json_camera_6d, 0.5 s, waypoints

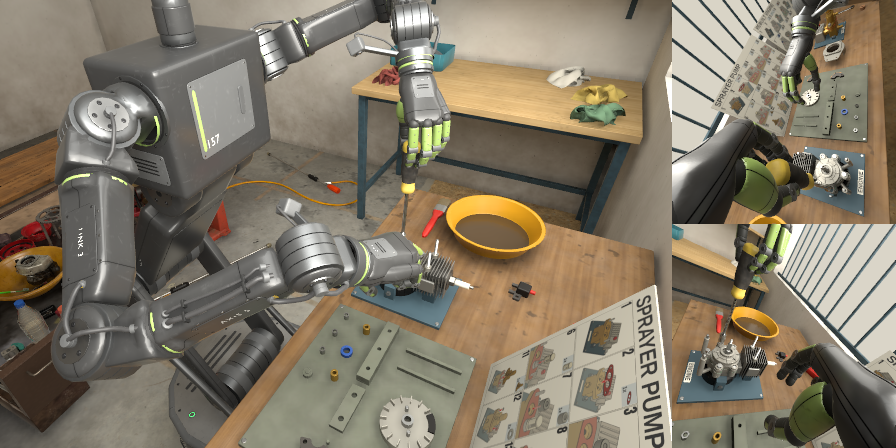R 81 85 668, 17 57 80, 83 -52 20, 45, tips 15 16 124, 24 77 125, 6 77 125, -10 41 66, -22 39 59. L 132 -123 773, -1 78 62, -19 -62 77, 23, tips 15 -27 124, 20 -63 126, 4 -66 126, -13 -56 122, -28 -59 109. Base. Camera 1476, -2 -80 -60
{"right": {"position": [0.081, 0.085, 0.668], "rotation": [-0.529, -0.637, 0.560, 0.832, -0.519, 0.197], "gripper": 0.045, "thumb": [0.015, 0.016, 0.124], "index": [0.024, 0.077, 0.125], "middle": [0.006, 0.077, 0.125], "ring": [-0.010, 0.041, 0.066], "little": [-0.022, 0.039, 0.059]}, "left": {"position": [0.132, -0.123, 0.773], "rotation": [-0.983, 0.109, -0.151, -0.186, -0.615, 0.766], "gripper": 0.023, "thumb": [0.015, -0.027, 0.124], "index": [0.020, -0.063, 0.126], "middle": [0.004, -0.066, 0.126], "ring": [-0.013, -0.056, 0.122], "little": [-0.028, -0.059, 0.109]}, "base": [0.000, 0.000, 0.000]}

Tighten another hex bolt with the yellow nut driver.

{"right": {"position": [0.081, 0.085, 0.667], "rotation": [-0.530, -0.637, 0.560, 0.832, -0.519, 0.196], "gripper": 0.045, "thumb": [0.015, 0.016, 0.124], "index": [0.024, 0.077, 0.125], "middle": [0.006, 0.077, 0.125], "ring": [-0.010, 0.041, 0.066], "little": [-0.021, 0.039, 0.059]}, "left": {"position": [0.131, -0.123, 0.773], "rotation": [-0.990, 0.079, -0.113, -0.138, -0.622, 0.771], "gripper": 0.008, "thumb": [0.015, -0.054, 0.115], "index": [0.021, -0.046, 0.119], "middle": [0.005, -0.053, 0.120], "ring": [-0.013, -0.057, 0.122], "little": [-0.028, -0.059, 0.109]}, "base": [0.000, 0.000, 0.000]}
